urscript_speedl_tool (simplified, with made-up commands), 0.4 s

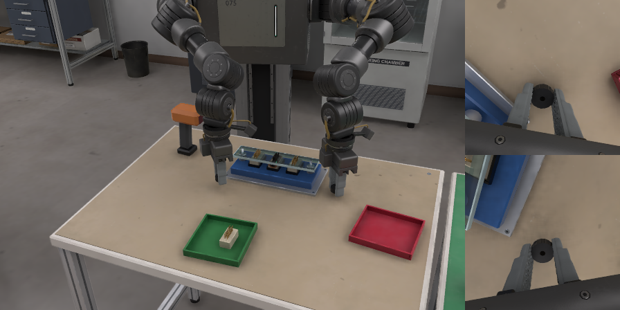R -65 707 1083, 0 100 0, 27 0 -96, 26. L 228 723 1033, 0 100 1, 24 1 -97, 26. Camera 744, -2 51 86, 100 5 0

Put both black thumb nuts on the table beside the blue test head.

right: speedl(in_tool([-0.001, 0.001, 0.045, 0.00, 0.01, 0.14]), a=5)
right: rq_move(255)
left: speedl(in_tool([0.001, 0.000, 0.016, 0.00, 0.00, 0.25]), a=5)
left: rq_move(255)
